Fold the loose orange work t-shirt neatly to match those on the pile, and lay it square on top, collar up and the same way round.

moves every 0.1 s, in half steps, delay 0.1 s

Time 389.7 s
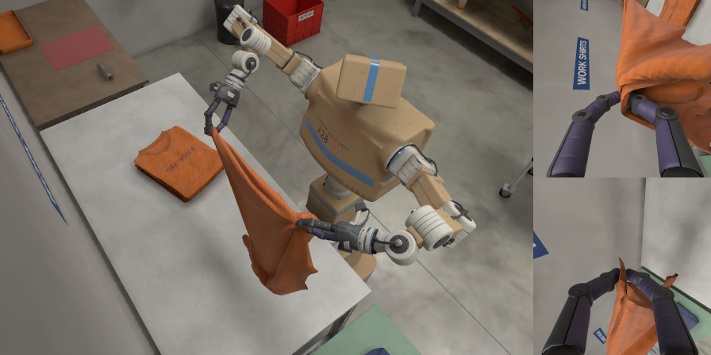C555 R460750472455557431558577527000t500493647i500509648e481722571 L526724373415534541541591509000t500509647i500493648e620729380

R496500514
R494500514
R494500514
R495502512
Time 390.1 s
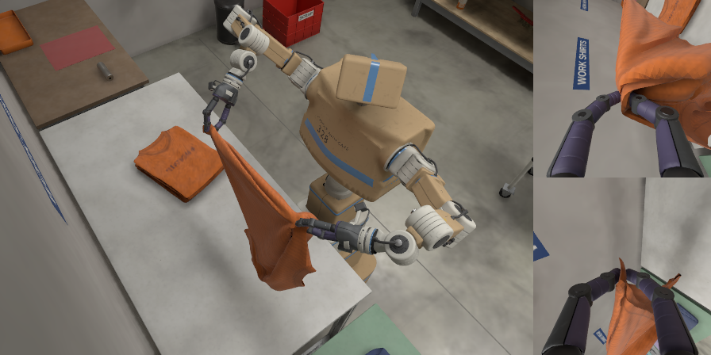C555 R459751474455557431558577527000t500493647i500509648e481724573 L526724373415534541541591509000t500509647i500493648e620729380

R495502512 L503498503
R496500514
R496500514
R496500514
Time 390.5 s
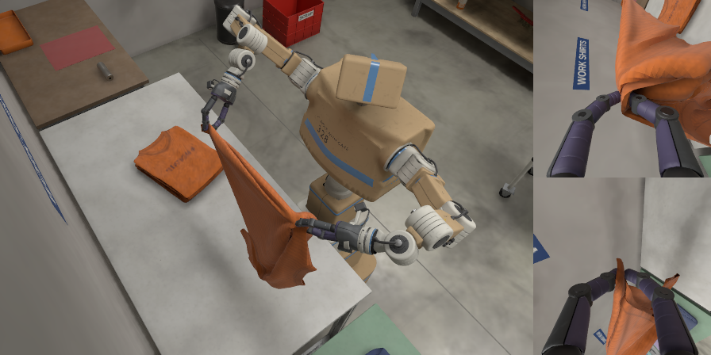C555 R458752476455557431558577527000t500493647i500509648e481725575 L526725373415534541541591509000t500509647i500493648e620730380

R494500514
R494498514
R495498512
R495500512
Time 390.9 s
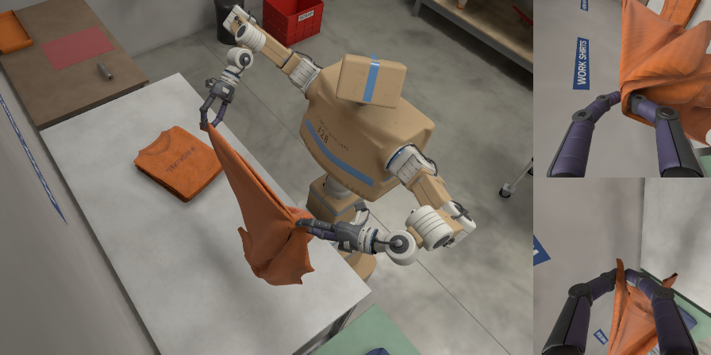C555 R456752478455557431558577527000t500493647i500509648e481726577 L526725373415534541541591509000t500509647i500493648e620730380

R497500511
hold
hold
hold
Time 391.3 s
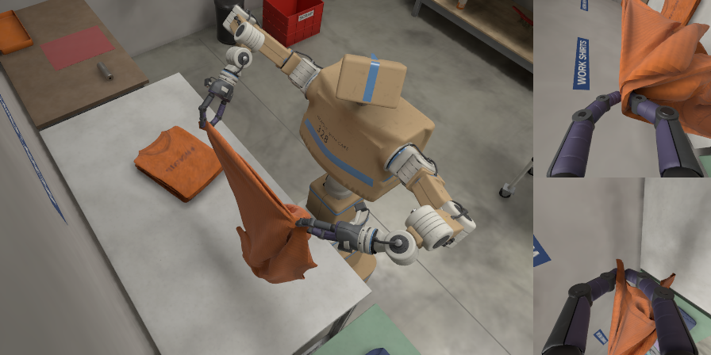C555 R456752479455557431558577527000t500493647i500509648e480727578 L526725373415534541541591509000t500509647i500493648e620730380

hold
hold
hold
hold
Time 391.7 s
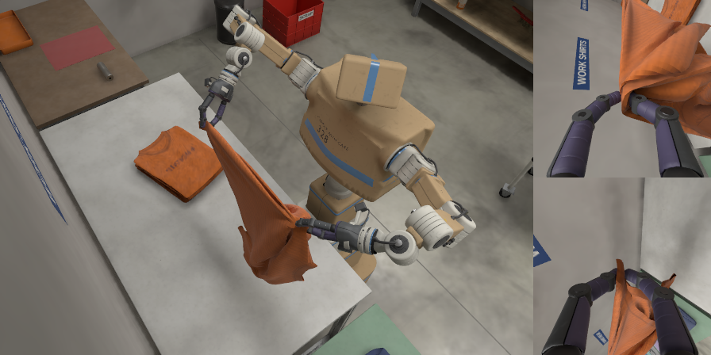C555 R456752479455557431558577527000t500493647i500509648e480727578 L526725373415534541541591509000t500509647i500493648e620730380

hold
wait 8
R499498504
R496498509
R493498512
